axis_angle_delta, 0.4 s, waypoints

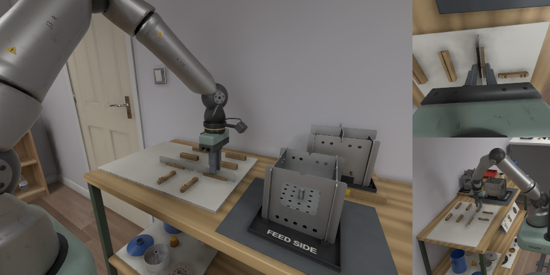R 508 -90 40, 0 0 -100, -100 -3 0, 18. Base. Camera 36 -361 304, 81 52 -29, 54 -84 -2

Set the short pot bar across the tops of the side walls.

position: -0.1 0.0 -0.5; rotation: 0.98 -0.16 -0.07 0.3
base: 0.0 0.0 0.0
